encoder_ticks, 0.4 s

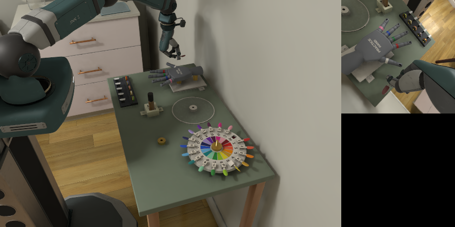R joints -47 70 49 60 -149, 544 482 873, 58 17 -79, -76 -22 -61, 0, tips 45 51 116, 20 48 121, 5 33 82. Torso joints 687. Base. Camera 374 -697 1517, 9 76 -64, 99 -13 -2
1509,2849,2604,2734,357,0,45,51,116,20,48,121,5,33,82,687,0,0,2048

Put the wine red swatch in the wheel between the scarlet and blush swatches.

1546,2757,2742,2692,805,0,43,51,116,20,47,121,5,34,82,687,0,0,2048
